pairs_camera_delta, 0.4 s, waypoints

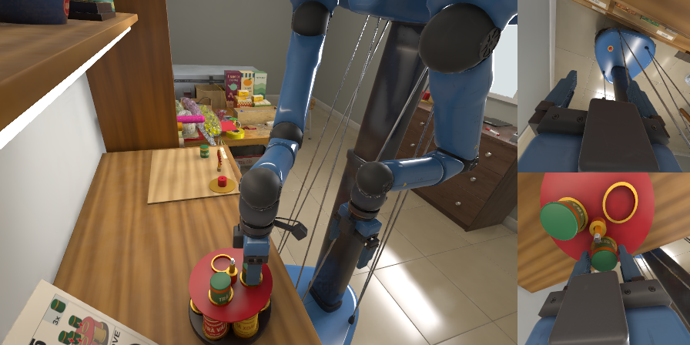R -15 216 588, -8 84 53, -6 -53 84, 52. L 237 202 687, -8 85 53, -45 -50 74, 94. Base. Camera 645, 8 -85 -53

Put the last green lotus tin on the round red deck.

R: position x=+1 y=-28 z=-12 rotation rx=-1.0 ry=+0.6 rz=+0.4 grip=+10 | L: position x=+0 y=+0 z=+0 | base forward=+0 left=+0 turn_left=+0.0
